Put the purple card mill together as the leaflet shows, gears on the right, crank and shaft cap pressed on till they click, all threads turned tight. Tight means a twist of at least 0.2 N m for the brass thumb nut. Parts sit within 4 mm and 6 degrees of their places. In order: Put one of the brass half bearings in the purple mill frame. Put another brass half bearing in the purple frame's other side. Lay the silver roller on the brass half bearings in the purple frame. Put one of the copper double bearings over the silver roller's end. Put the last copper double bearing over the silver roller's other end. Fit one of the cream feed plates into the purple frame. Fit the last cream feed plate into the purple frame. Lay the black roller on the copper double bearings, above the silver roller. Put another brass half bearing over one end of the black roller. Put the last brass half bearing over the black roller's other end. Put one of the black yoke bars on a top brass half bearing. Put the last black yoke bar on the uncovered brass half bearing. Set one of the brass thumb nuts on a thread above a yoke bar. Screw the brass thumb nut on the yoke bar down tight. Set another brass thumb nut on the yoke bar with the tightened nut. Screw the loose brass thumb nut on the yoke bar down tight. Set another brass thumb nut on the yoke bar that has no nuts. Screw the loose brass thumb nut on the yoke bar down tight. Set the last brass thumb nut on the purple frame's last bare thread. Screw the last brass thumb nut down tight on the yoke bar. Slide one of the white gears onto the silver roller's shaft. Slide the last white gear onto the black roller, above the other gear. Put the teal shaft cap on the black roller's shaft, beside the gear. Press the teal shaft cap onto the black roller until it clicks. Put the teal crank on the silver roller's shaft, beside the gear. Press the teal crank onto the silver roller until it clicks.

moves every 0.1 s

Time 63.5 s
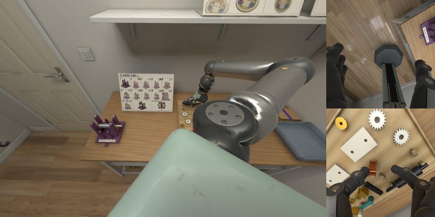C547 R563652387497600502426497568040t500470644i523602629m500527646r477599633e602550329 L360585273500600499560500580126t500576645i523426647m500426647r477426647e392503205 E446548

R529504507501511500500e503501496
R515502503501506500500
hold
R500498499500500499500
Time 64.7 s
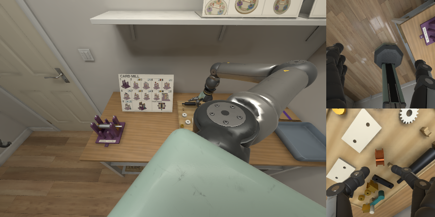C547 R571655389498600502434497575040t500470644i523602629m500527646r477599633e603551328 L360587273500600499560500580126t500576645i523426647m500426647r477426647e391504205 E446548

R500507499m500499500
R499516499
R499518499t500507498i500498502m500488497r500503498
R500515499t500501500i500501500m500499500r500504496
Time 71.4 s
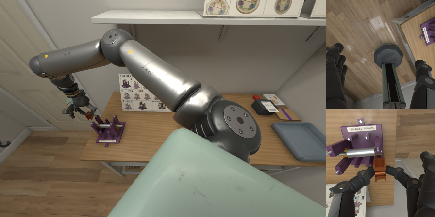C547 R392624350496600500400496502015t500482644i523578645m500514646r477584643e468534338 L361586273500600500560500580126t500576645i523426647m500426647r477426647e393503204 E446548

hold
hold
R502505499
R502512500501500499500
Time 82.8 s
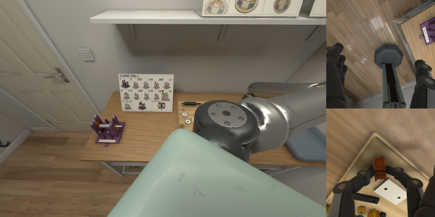C547 R620669361498600498425497434015t500482644i523596635m500514646r477597634e613552303 L360586273500600499560500580126t500576645i523426647m500426647r477426647e391503205 E446548

R499486498i500493505r500494505
R496476499500498500500i500493504r500493505
R480477500500493500500i500493504r500493504e500488496
R462485500500487501500i500493504r500496502e499494501
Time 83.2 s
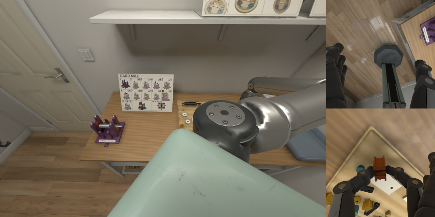C547 R614661361498600498430497428015t500482645i523588640m500514646r477588640e613547301 L360586273500600499560500580126t500576645i523426647m500426647r477426647e391503205 E446548

R447492502500483501500i500493504r500495503e498495506
R439497503500481500500i500493504r500494504e496497514
R437499503500480500500e495501519
R436499502500479500500i500496502r500497502e493503524
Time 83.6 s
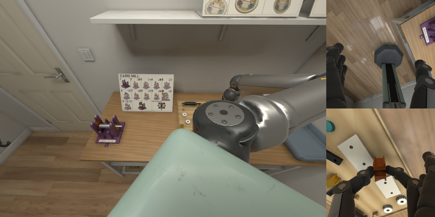C547 R588660363499600497454497411015t500482645i523581644m500514646r477583644e612546306 L360586273500600499560500580126t500576645i523426647m500426647r477426647e392504205 E446548

R437499501500480501500i500497501r500500499e489504530
R437499501500480501500e486507534
R436498501500480501500e483510537
R437498502500480500500r500497501e479509541
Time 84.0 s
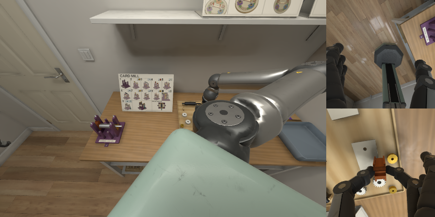C547 R560660364499600497483497401015t500482645i523578645m500514646r477583643e607549320 L360586273500600499560500580126t500576645i523426647m500426647r477426647e392503205 E446548

R437499502500480500500r500495502e474510544
R436499502500479501500e470512544
R436499501500479501500e464513544
R437498501500480500500e459513545
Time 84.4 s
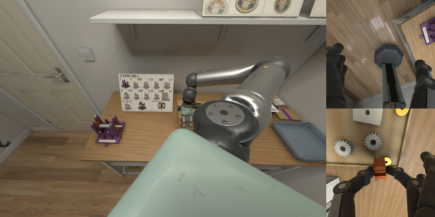C547 R532660365500600497515497401015t500482645i523578645m500514646r477578645e594553339 L360586273500600499560500580126t500576645i523426647m500426647r477426647e392503205 E446548

R438498500500480500500
R436496501500480501500
R437492498500479500500
R439487495500479500500
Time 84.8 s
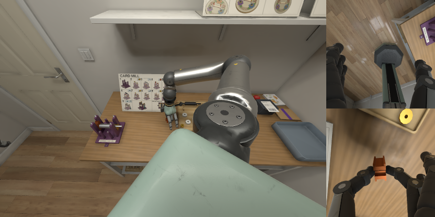C547 R505658366501600497545497411015t500482645i523578645m500514646r477578645e574558355 L361586273500600499560500580126t500576645i523426647m500426647r477426647e392503204 E446548

R440482493500479500500
R442477490500479500500e447500521
R443473487500479500500e444489518
R446470486501480500500e443477514 Le500500503
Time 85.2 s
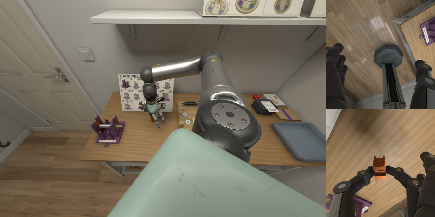C547 R480648362502600497571497430015t500482645i523578645m500514646r477578645e551558365 L361586273500600499560500580126t500576645i523426647m500426647r477426647e392503204 E446548

R447468485500480500500e444467509
R447466485500479501500e443458502
R447466485500479500500e440453495
R448466485500480500500e442457489
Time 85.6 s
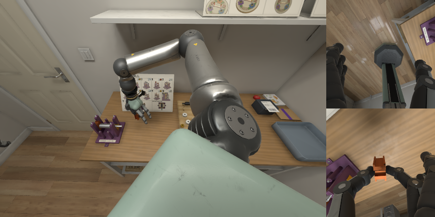C547 R457634356503600498589496455015t500482645i523578645m500514646r477578645e526541366 L361586273500600499560500580126t500576645i523426647m500426647r477426647e393503204 E446548

R448467485500480500500e446467486
R447469486500479501500e446469480
R444478488500479501500e444477477
R445489491501481500500e444490476
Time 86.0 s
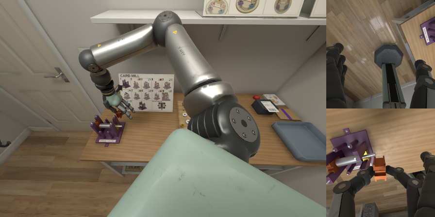C547 R433623351503600499599496484015t500482645i523578645m500514646r477578645e503527359 L361586273500600499560500580126t500576645i523426647m500426647r477426647e393503205 E446548

R455498493500485500500e453498479
R468502496500489501500
R485501499500494501500
hold
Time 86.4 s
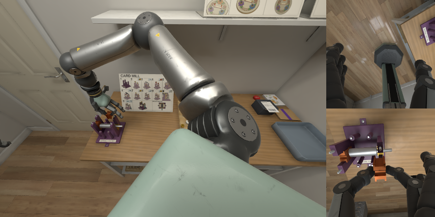C547 R421624350504600500600496498015t500482645i523578645m500514646r477578645e490527352 L361586273500600500560500580126t500576645i523426647m500426647r477426647e393503204 E446548

R502499499
hold
R501500499
R501506499501500501500
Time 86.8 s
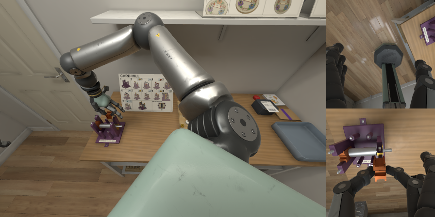C547 R421624350503600500600497498015t500482645i523578645m500514646r477578645e489527352 L361586273500600500560500580126t500576645i523426647m500426647r477426647e393503204 E446548

R503513498501501501500
R504515498501501501500
R504513498
R503507498
